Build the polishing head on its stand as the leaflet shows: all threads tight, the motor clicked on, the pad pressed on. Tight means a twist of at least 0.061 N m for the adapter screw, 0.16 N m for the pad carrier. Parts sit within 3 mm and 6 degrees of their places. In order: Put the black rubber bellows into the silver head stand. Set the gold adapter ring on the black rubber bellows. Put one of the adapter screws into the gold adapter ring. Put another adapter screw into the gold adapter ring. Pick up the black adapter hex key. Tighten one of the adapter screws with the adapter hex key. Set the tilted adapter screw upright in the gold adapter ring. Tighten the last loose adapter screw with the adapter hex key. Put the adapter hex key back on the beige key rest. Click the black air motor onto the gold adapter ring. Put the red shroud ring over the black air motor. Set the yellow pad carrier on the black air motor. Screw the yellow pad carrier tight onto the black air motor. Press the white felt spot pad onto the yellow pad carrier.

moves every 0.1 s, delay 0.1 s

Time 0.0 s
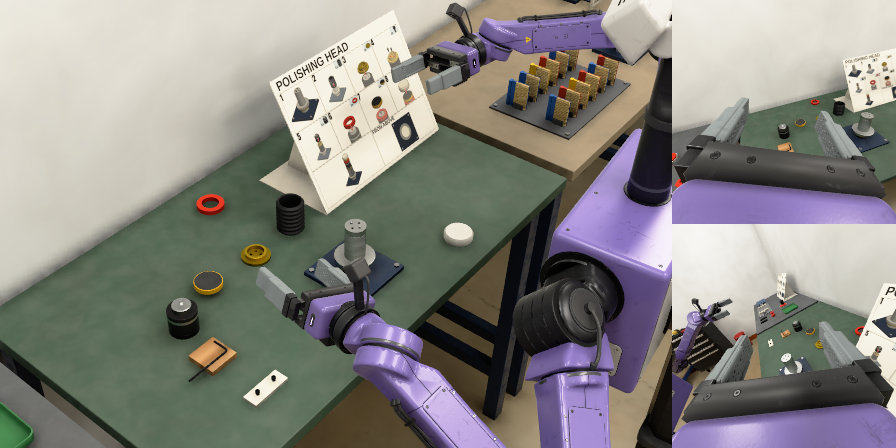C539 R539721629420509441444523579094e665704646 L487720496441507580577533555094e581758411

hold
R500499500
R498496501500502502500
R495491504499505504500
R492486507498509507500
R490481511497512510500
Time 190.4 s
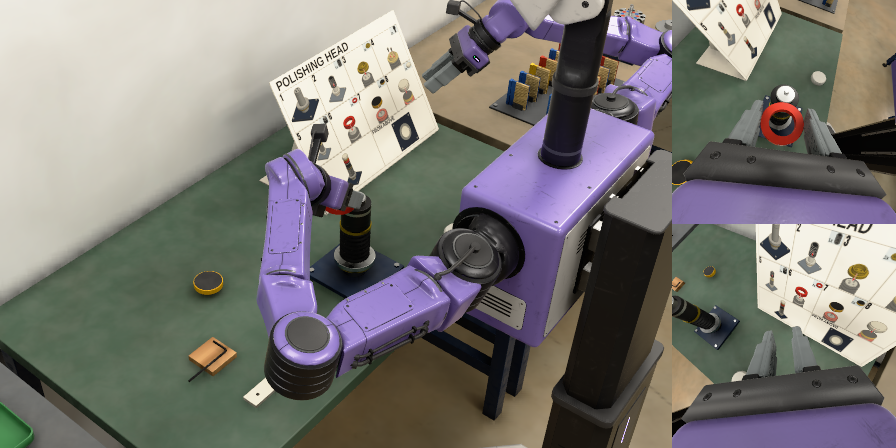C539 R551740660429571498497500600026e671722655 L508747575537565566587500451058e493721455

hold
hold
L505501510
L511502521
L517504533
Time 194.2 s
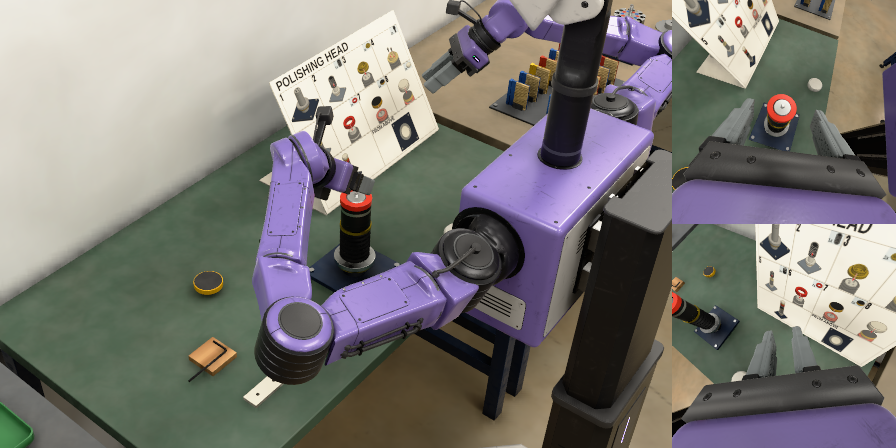C539 R551740660429571498497500600026e671722655 L508742579535565567589500454080e491719459

L449535494498471500500
L441540492498467500500
L438542491498465500500
L437543491498464501500
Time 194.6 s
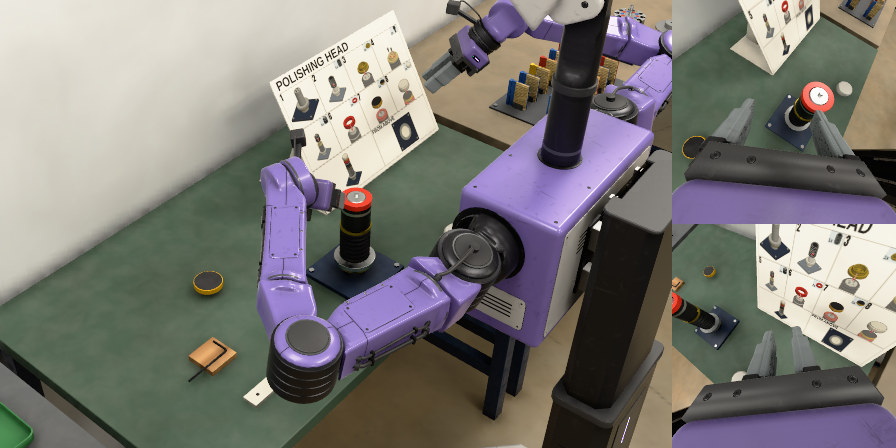C539 R551740660429571498497500600026e671722655 L491754577512567574599498485080e495723453

L437543490497464501500
L437543489497464501500
L437543488497464500500
L438541488498464501500
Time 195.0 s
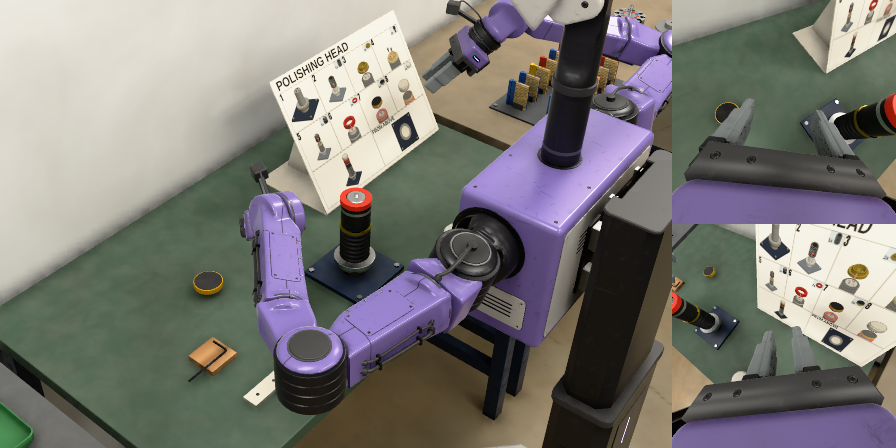C539 R551740660429571498497500600026e671722655 L472767574486569571598499521080e495724453

L442539488498466501500
L453531491499472501500
L465523493499480501500
L480513496499488501500
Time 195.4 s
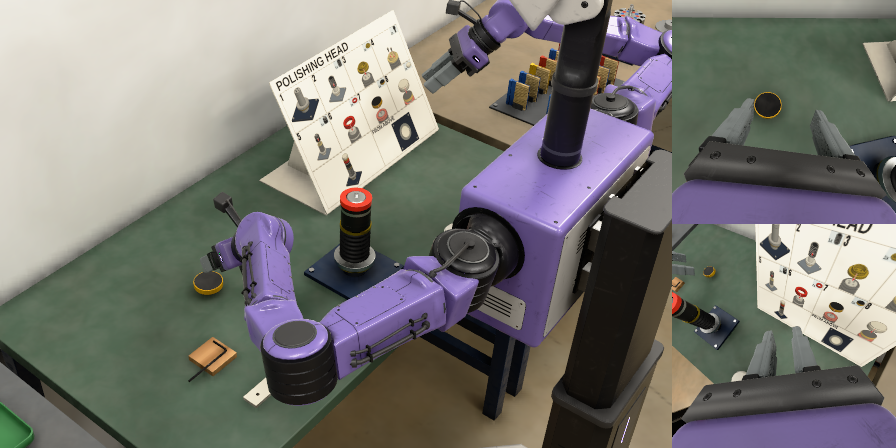C539 R551740660429571498497500600026e671722655 L453780570460570559583499556080e491725457

hold
hold
hold
hold
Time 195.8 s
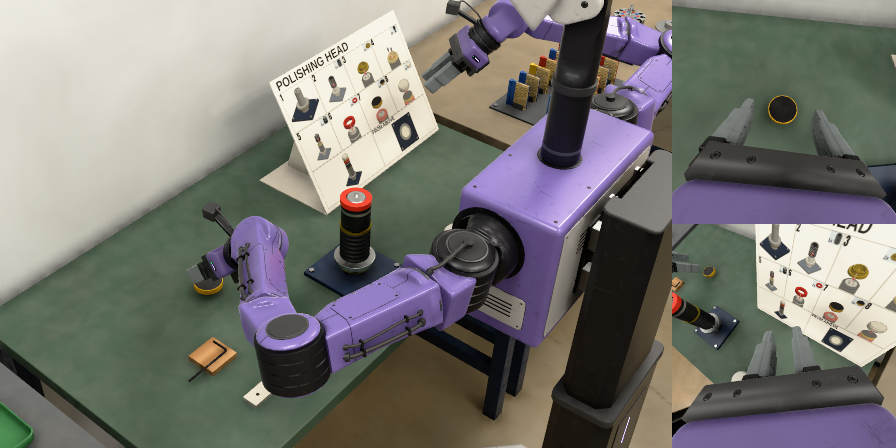C539 R551740660429571498497500600026e671722655 L448784569454570554576500565080e489725460

L497512505
Re500500501 L493523510e491507514
L490532514500500499500
L489533515
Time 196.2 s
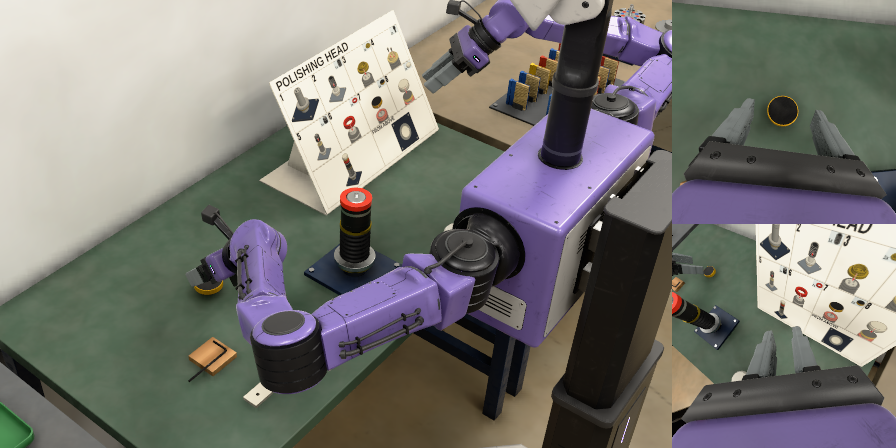C539 R551740660429571498497500600026e671722655 L446788571454570554576501565080e488725462

L490529513
L492524510
L495515506
hold
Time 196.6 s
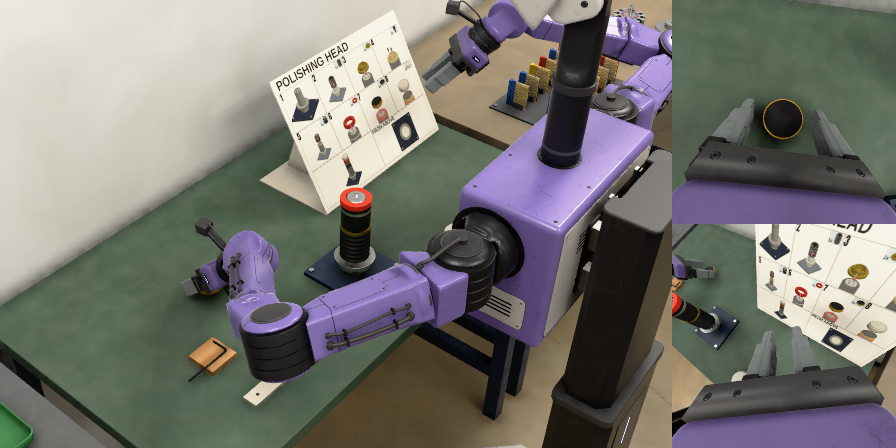C539 R551740660429571498497500600026e671722655 L443798576454571554576500565080e484728469

hold
hold
L500500500500500500472
hold
hold
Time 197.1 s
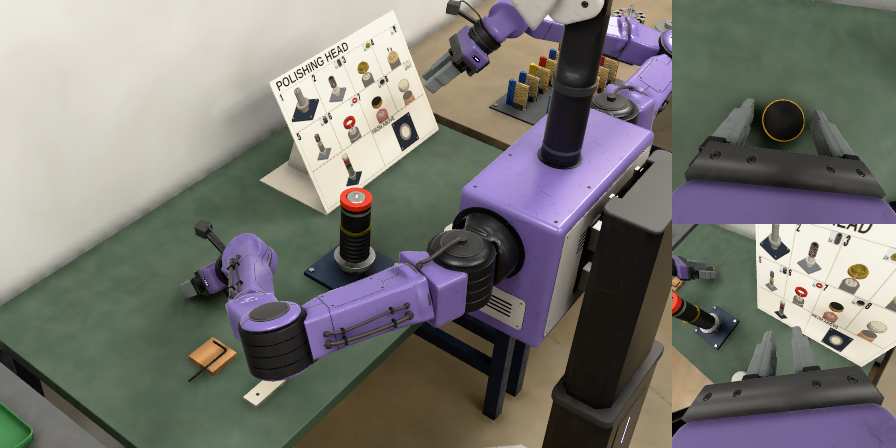C539 R551740660429571498497500600026e671722655 L443799576454571554576500565062e484729470

hold
L500498500
L501488500500500500496
L504475500500502500500
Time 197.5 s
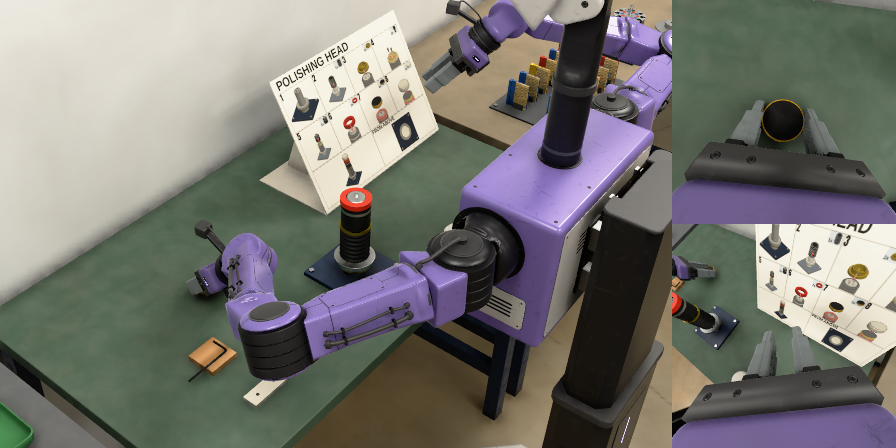C539 R551740660429571498497500600026e671722655 L443799576454571554576500565055e484729470

L513464500501507500500
L526459501501514500500
L541456501500523500500
L553455501500530500500
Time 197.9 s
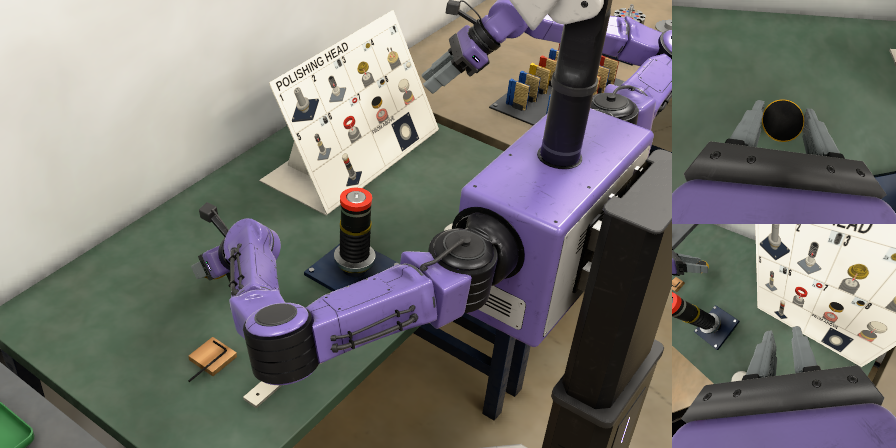C539 R551740660429571498497500600026e671722655 L450785576462570560584500554055e487725464

L561454500500534500500
L564454500501535500500
L565454500501536500500
L565454499500536499500
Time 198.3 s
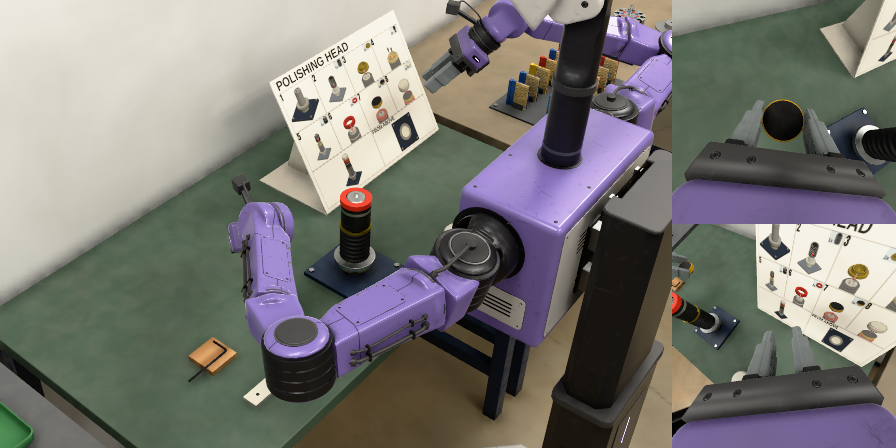C539 R551740660429571498497500600026e671722655 L470770576487570570598500518055e493723455

L565454498500536499500
L565454497500536499500
L564455497500535499500
L560457497500533499500
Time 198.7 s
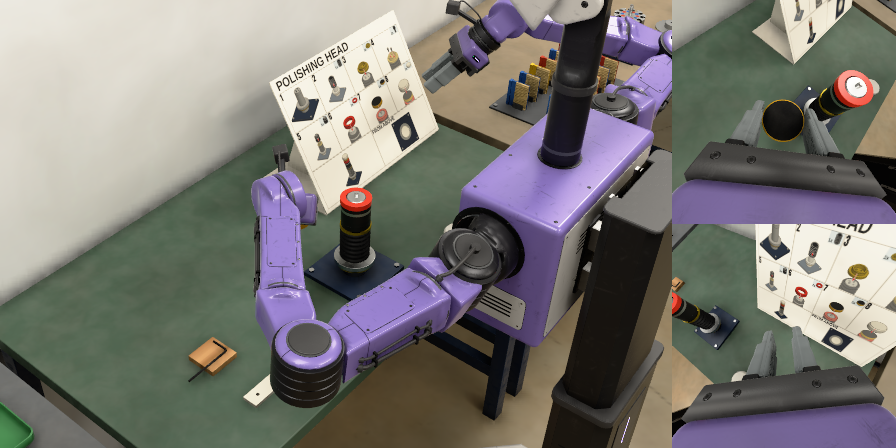C539 R551740660429571498497500600026e671722655 L489756575512571570598500482055e494722454

L550465497500528499500
L537474497500521499500
L522485498500513499500
hold
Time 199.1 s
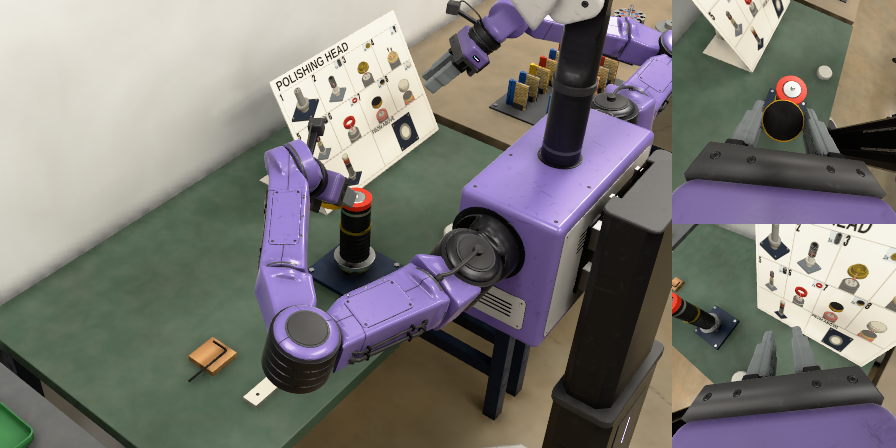C539 R551740660429571498497500600026e671722655 L505745574533571563589500454055e492719457

hold
hold
hold
L506502511
L512503522
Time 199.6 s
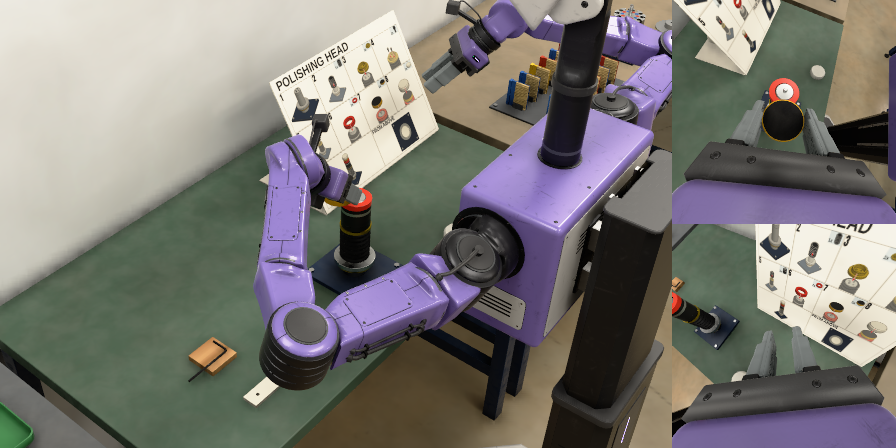C539 R551740660429571498497500600026e671722655 L507744574535570562587499451055e492718457

L519505533501500501500e481491532
L521505537
L518506531
L512507521
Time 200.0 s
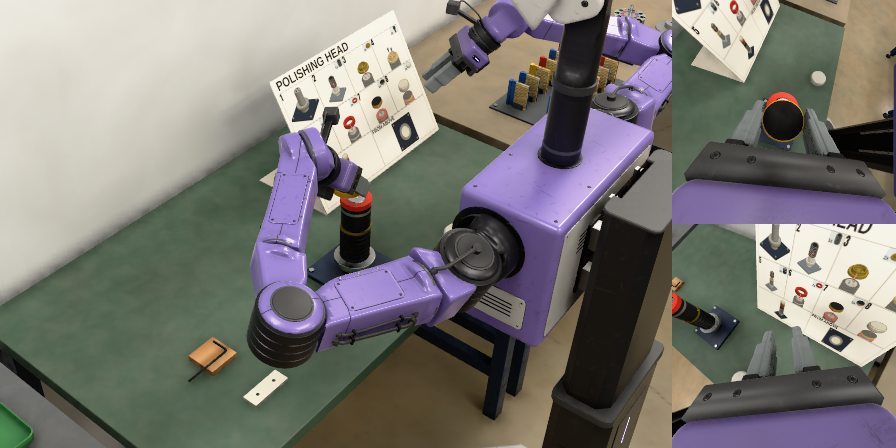C539 R551740660429571498497500600026e671722655 L512746585535571562587500450055e485714469

L506509510
L502511504
L501512501
L500511500
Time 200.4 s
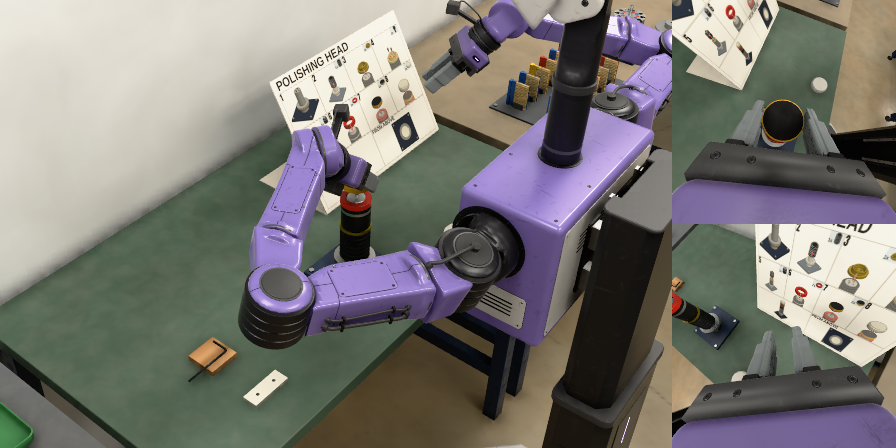C539 R551740660429571498497500600026e671722655 L515749589535570562587500451055e484714472

L500508500
hold
hold
hold
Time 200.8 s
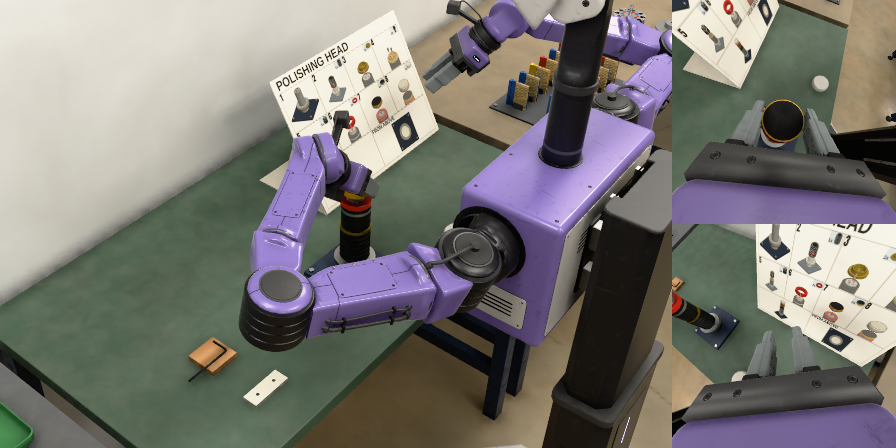C539 R551740660429571498497500600026e671722655 L515751589535570562587500451055e484715471

L499500500500500500500
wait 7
L500500500500500500523
hold
L500500500
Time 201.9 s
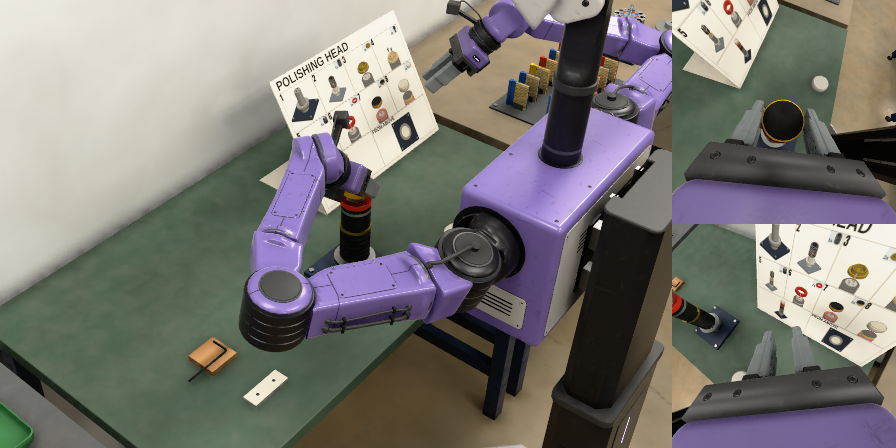C539 R551740660429571498497500600026e671722655 L515751589535570562587500451069e484715471

hold
R499501498500499501505 L500500500498499501500
R494504489498495503500 L499502500493495502500
R487509477496489507508 L498503500486491504500
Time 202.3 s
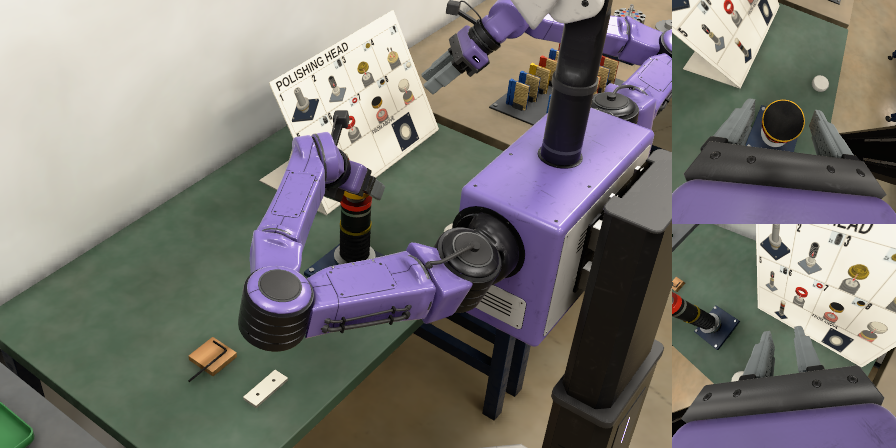C539 R551741660429570497496500600031e671722655 L515751589535571562587500451078e484715471

R479515462493483511500 L498503500477484506500
R474521452491478514509 L497502499469478508500
R471523445490474516500 L497501498464472508500
R470524442489473518509 L497499497463468508500
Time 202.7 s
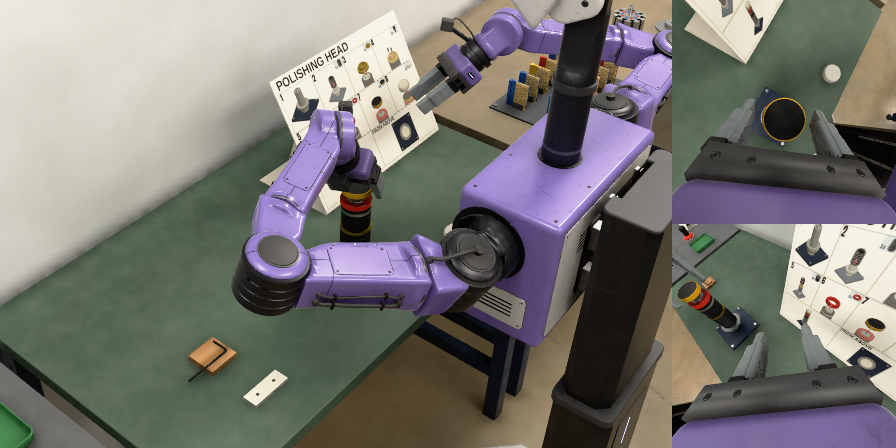C539 R542747644423558473472507596048e668723657 L514752588517590541596494474078e482703485

R470523441489472518500 L498499496464463506500
R470524441489473518509 L499498495468457504500
R471523441489473518500 L500499496476448501500
R471523441489473518510e446532520 L500499497484440499500
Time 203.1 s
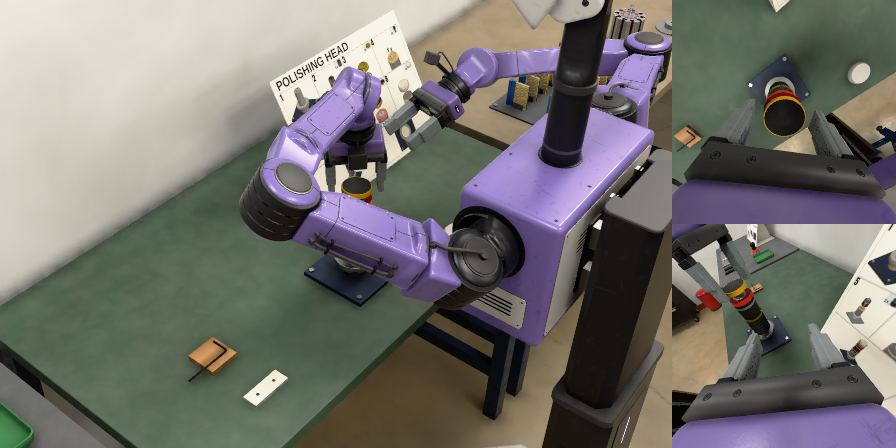C539 R532755625427538442441509580066e655728664 L514752587501600508597497524078e485689504

R472523441489473518500e440544514 L500500498492435499500
R473522443489474518505e440548508 L500501499496433499500
R476519448490478516500e443545501 L500502499499432500500
R479515454493483512500e450536497 L500502500500432500500
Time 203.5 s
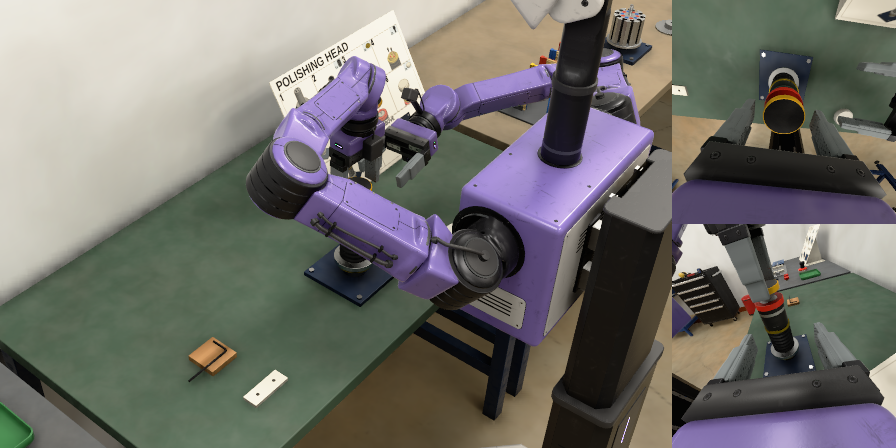C539 R524762608441518421420505560081e640738668 L513752587500600500561500580078e487688507

R481511460496489507500 L500502499500432500500
R482507464498494504500 L500502500500432500497
R482505467 L500502499500432500497
R483503468 L500502500500432500497
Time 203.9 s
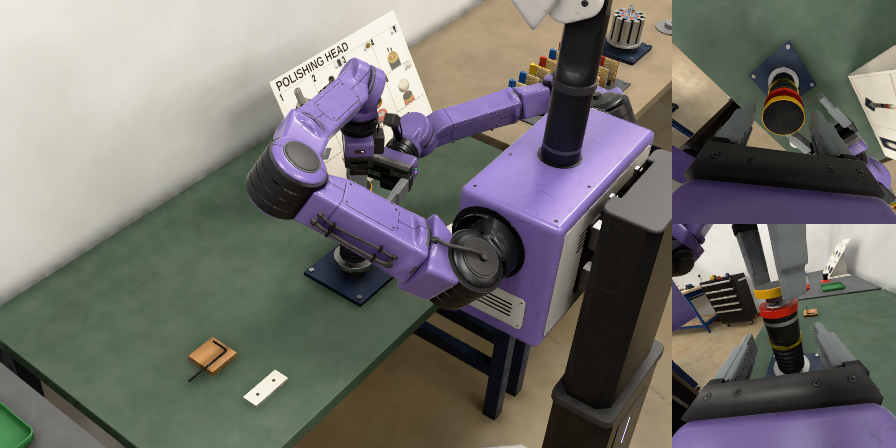C539 R517765592451509413413500549081e623750666 L513753587500600500475500597075e486688508

R484503472 L500502500500433500500
R487502477 L500503500500436500497
R492501486 L500502500500444500500
L501502500500454500500
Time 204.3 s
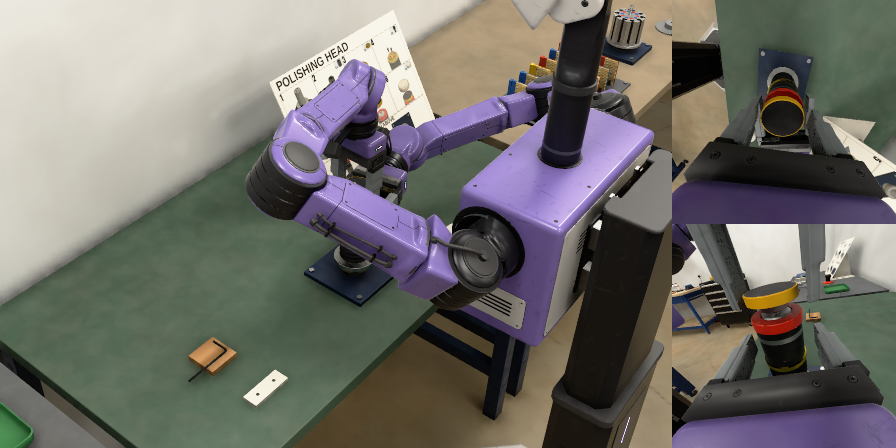C539 R512766585451509413413500549081e616752665 L513754587499600500420500560069e486688508

L501501500500466500500
L501501500500476500500
hold
hold
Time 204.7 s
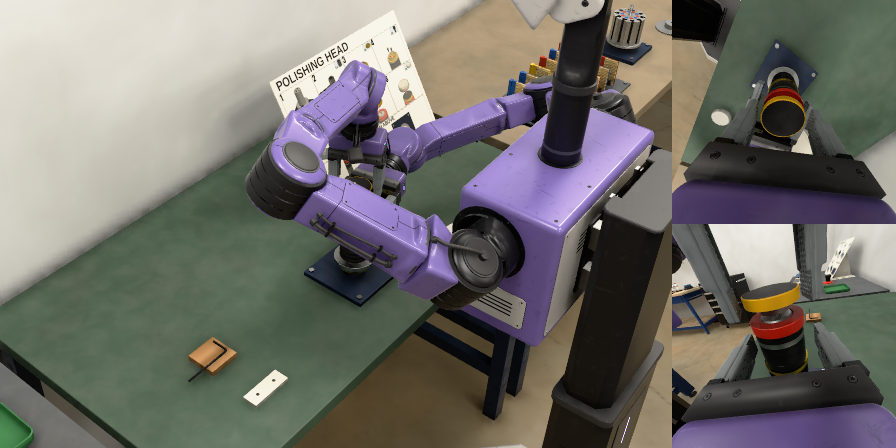C539 R512766584451509413413500549081e615752665 L514754587499600500403500523069e486689508

hold
hold
R501500499500500500490 L500499500501500500500
R501500499500500500460
hold
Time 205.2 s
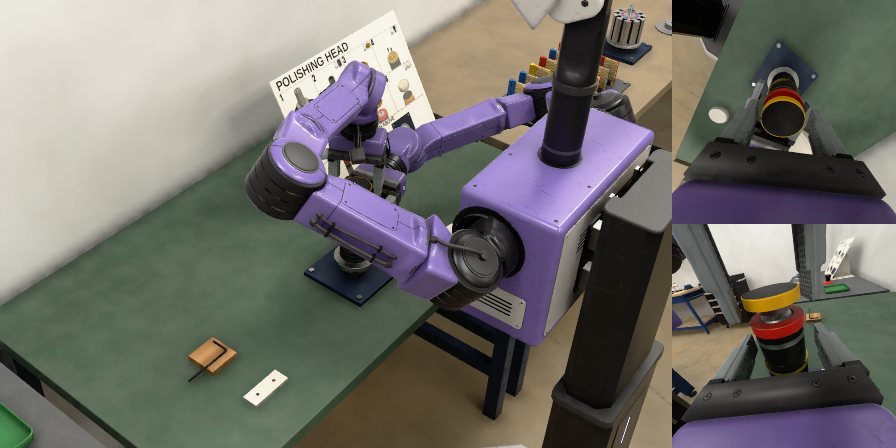C539 R512766584451509413413500549079e615752665 L513754587500600500402500522069e486689508

hold
L500500500
R500501500
R500502500
R500503500 L500500500500500499482
hold
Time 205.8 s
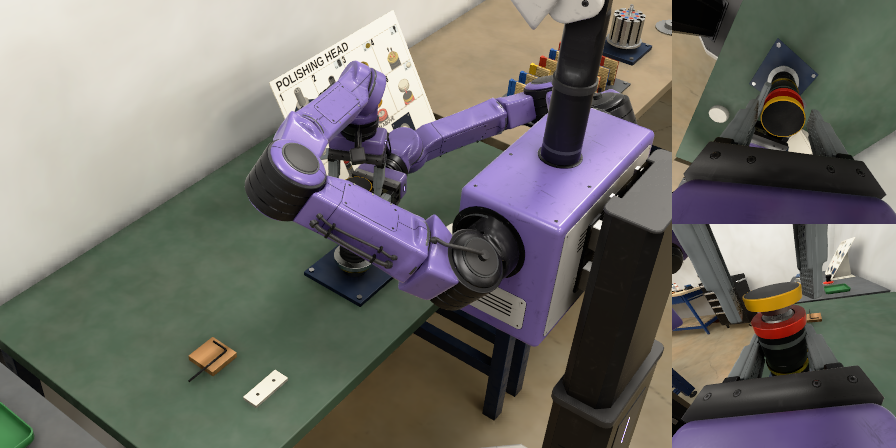C539 R512766583451509413413500549056e615752665 L514754586500600501402500522057e486689507

hold
hold
L499500500500502500500
L499500500500514500500
L499500500500529500500
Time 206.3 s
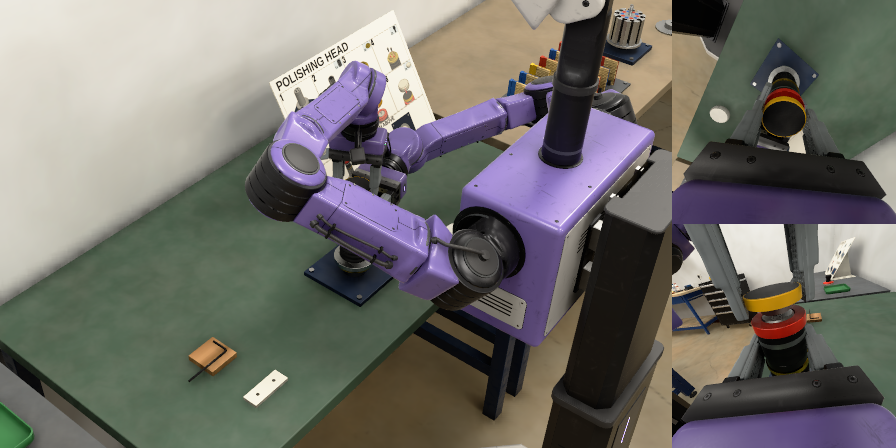C539 R512766584451509413413500549056e615752665 L514754586500600501403500523055e486689507

L499500500500548500500
L499500500500562500500
L499500500500570500500
L499500500500573501500
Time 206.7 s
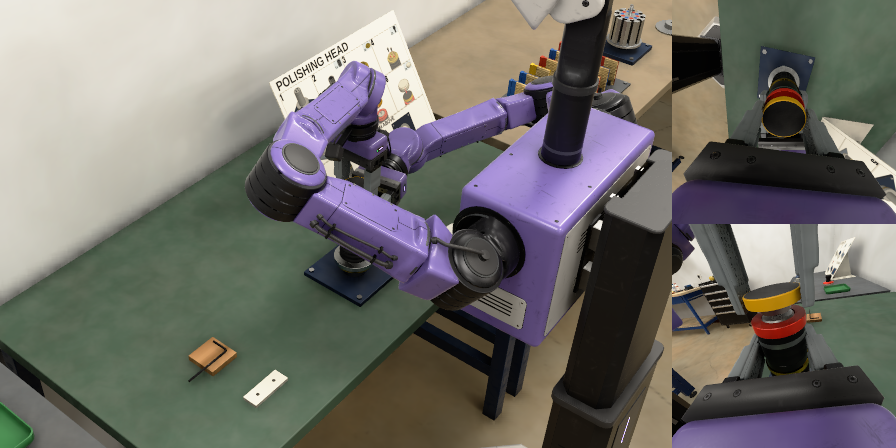C539 R512766584451509413413500549056e615752665 L514754586500600501430500571055e486689507

L499500500500573501500
L499500500500573501500
L499500500500573500500
L499500500500574500500
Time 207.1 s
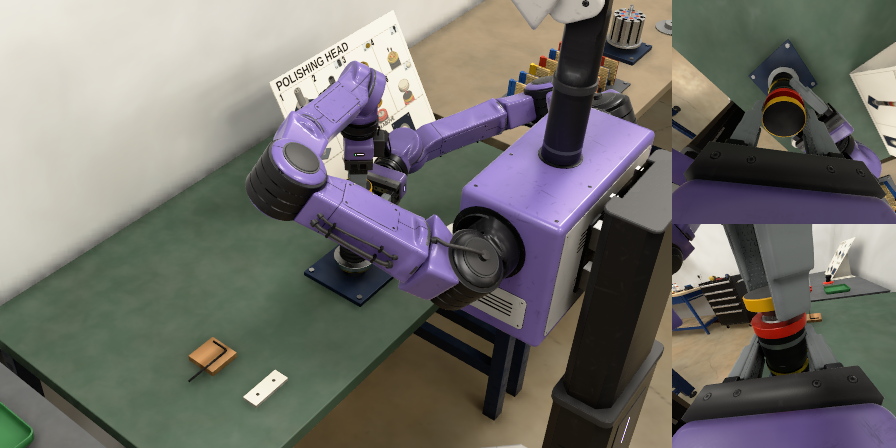C539 R512766583451509413413500549056e615752665 L514754586500600500508500600055e486689508

L499500500500574500500
L499500500500574501500
L499500500500573500500
L499500500500573500500
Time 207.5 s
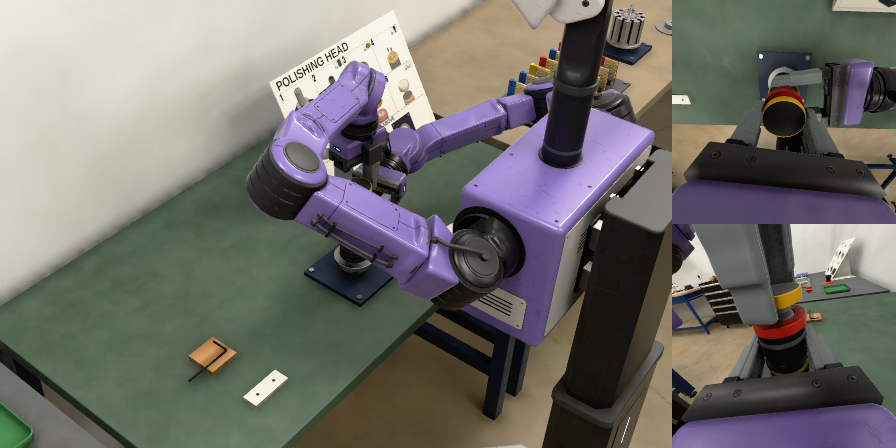C539 R512766584451508413413500549056e615752665 L514754586500600500581500558055e486688508

L499500500500573500500
L499500500500574500500
L499500500500574500500
L499500500500574500500
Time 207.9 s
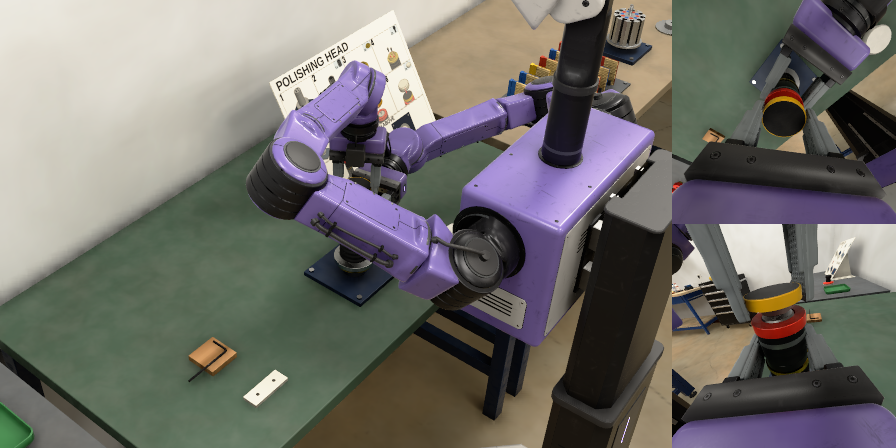C539 R512766584451508413413500549056e615752665 L514754586500600500597500476055e486688508

L499500500501573500500
L499500500501573500500
L499500500500574500500
L499500500500574501500
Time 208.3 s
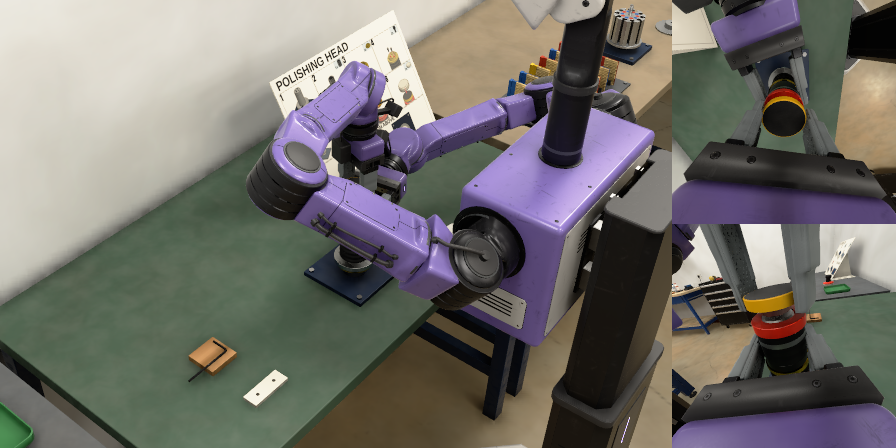C539 R512766583451508413413500549056e615752665 L514754586500600500535500406055e486688508

L499500500500574501500
L499500500500573500500
L499500500500573500500
L499500500500572500500
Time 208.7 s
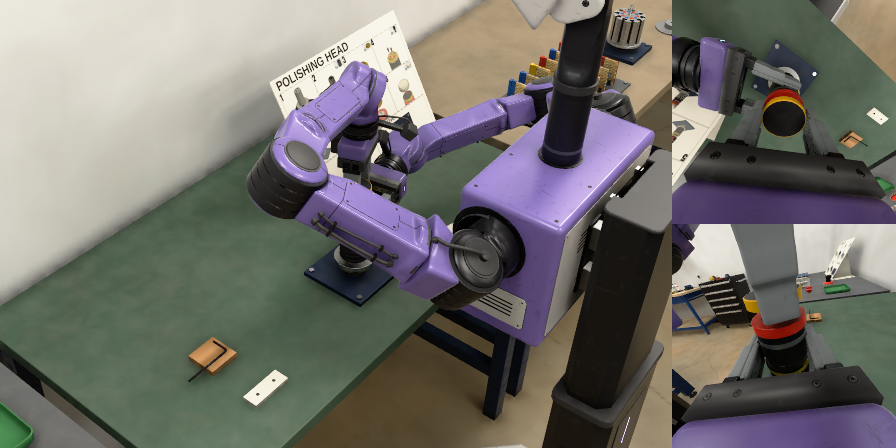C539 R512766584451508413413500549056e615752665 L514754586500600500461500408055e486688508

L499500500500564500500
L499500500500553500500
L499500500500533500500
hold
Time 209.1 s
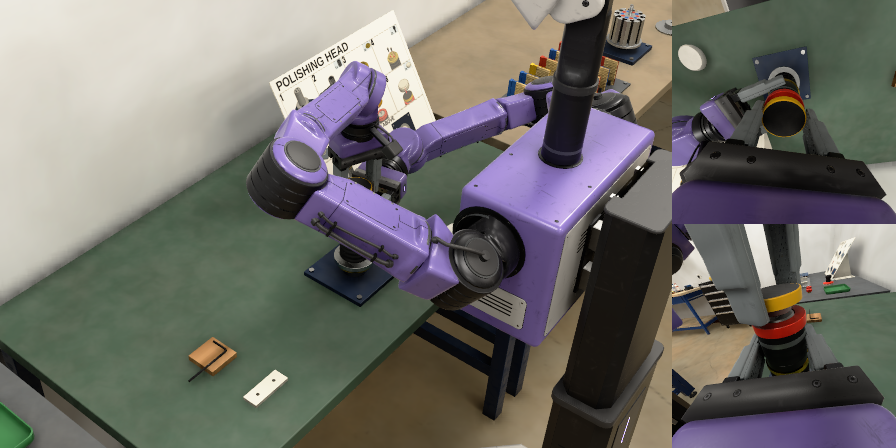C539 R512766583451508413413500549056e615752665 L514754586500600500408500461055e486688508

L499500500500505500500
hold
hold
hold
L499500500500500500513
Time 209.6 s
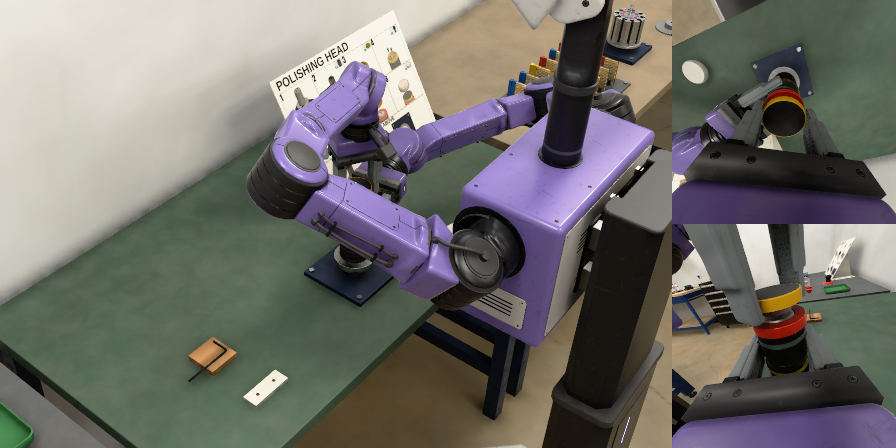C539 R512766584451508413413500549056e615752665 L514754586500600500406500465055e486688508

hold
hold
hold
L500500501500492500500
L500500501500478500500
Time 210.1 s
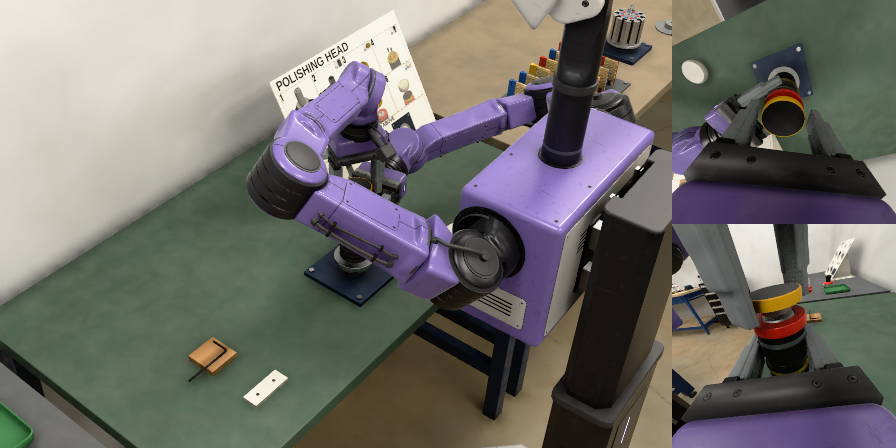C539 R512766584451508413413500549056e615752665 L514754586500600500406500465068e486688508

L500500500500460500500
L500500500500444500500
L500500500500433500500
L499500500500428500500
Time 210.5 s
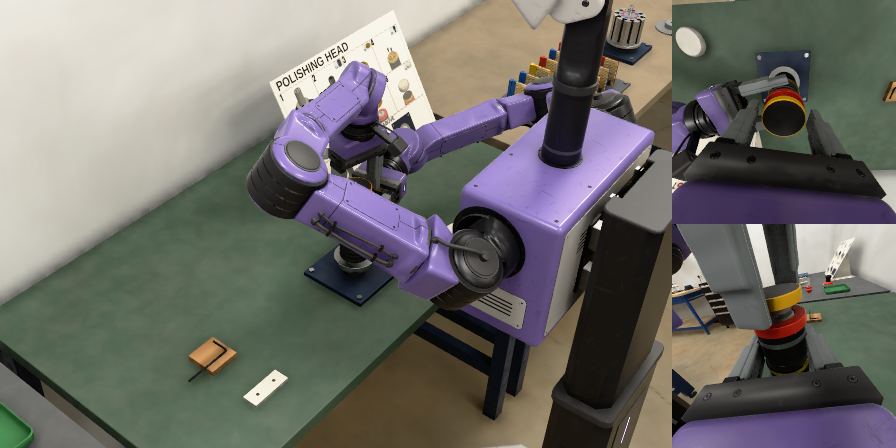C539 R512766583451508413413500549056e615752665 L514754586500600500433500426068e487688508

L499501500500426500500
L499501500501426500500
L500500500501426500500
L500500500501426500500
